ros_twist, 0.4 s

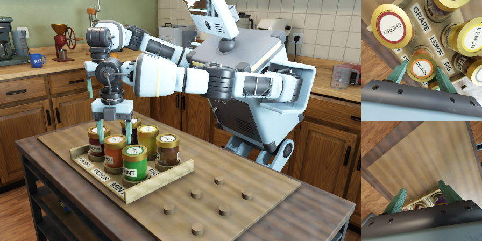R 582 -190 182, 0 0 -100, -98 20 0, 83. L 667 95 122, 0 0 -100, -78 63 0, 72. Base. Camera 1000 888 516, -55 -75 -37, -81 58 1

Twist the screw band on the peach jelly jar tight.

right_twist: {linear: {x: 0.000, y: 0.000, z: 0.000}, angular: {x: 0.00, y: 0.00, z: 0.00}}
right_gripper: {position: 0.083}
left_twist: {linear: {x: -0.003, y: 0.000, z: -0.003}, angular: {x: 0.00, y: 0.00, z: 0.04}}
left_gripper: {position: 0.060}
cmd_vel: {linear: {x: 0.000, y: 0.000}, angular: {z: 0.000}}
